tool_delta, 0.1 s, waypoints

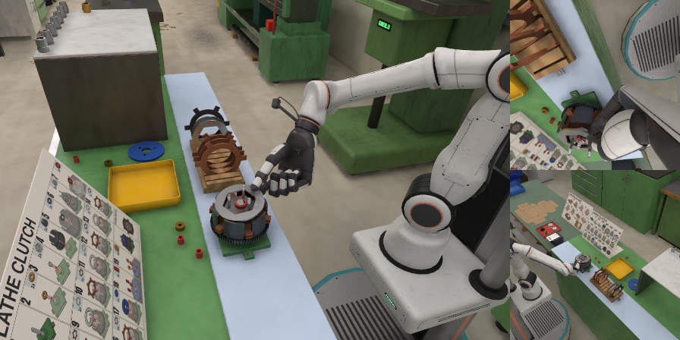R 27 554 685, -67 15 -73, 20 98 1, 0, tips 21 56 176, 23 74 178, 9 64 89, -15 61 79, -31 60 72. Base. Camera 1498, 2 59 81, 100 -4 0

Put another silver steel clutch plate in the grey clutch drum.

R499503501500500500501t507533485i507466483m500500500r499500500l501500500 B500500500
